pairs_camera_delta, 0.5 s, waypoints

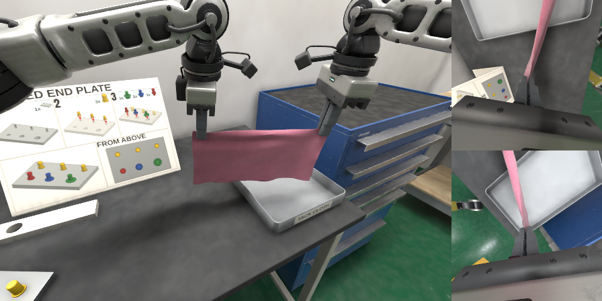R 216 -47 432, -6 80 60, -6 -60 80, 3. L -52 -40 419, -10 75 65, 5 66 -75, 2. Base. Camera 1215, 0 -85 -53

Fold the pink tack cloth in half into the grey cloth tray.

R: position x=+0 y=-1 z=+0 rotation rx=-0.1 ry=+0.1 rz=-0.1 grip=+1 | L: position x=-2 y=+1 z=+0 rotation rx=-0.2 ry=+0.2 rz=-0.2 grip=-1 | base forward=+43 left=-5 turn_left=-12.8
